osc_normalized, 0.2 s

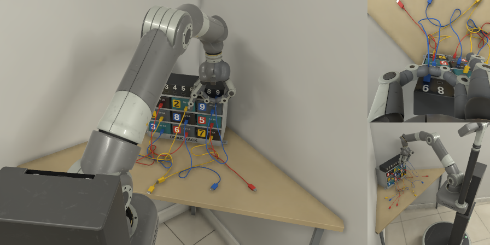R 700 -225 243, -3 -9 -100, 5 99 -9, 0, tips 0 -11 158, 30 95 176, 0 8 161, -30 94 176. Base. Camera -419 -239 955, 80 10 -59, 12 -99 -1

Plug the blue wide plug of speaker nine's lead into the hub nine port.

[0.000, 0.000, 0.000, 0.000, 0.000, 0.000, 1.00, 0.000, 0.000, 0.000, 0.000, 0.000, 0.000, 0.000, 0.000, 0.000, 0.000, 0.000, 0.000, 0.000, 0.000, 0.000]
